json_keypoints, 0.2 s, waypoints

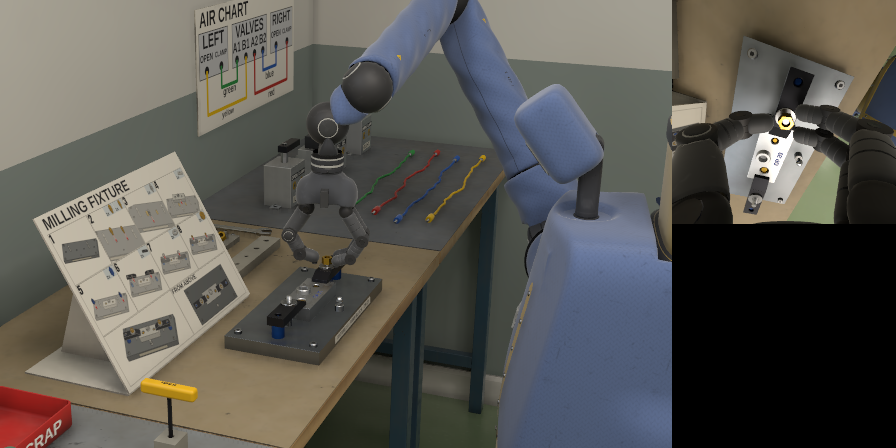R 512 -8 74, 0 0 -100, -99 -12 0, 24, tips 0 -24 159, 15 22 160, -15 22 160. Base. Camera 134 1724 766, 19 -92 -33, -98 -21 2
{"arm": {"points": [512.4, -8.1, 194.4, 534.2, -5.6, 74.4, 490.8, -10.8, 74.3], "thumb": [0.0, -23.9, 158.8], "index": [15.2, 22.2, 160.2], "middle": [-15.2, 22.3, 159.8]}, "base": [0.0, 0.0, 0.000]}

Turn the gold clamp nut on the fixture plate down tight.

{"arm": {"points": [511.3, -7.7, 194.4, 530.1, 3.6, 74.5, 492.7, -19.1, 74.4], "thumb": [0.0, -23.8, 158.9], "index": [15.2, 23.1, 160.0], "middle": [-15.2, 22.4, 159.7]}}
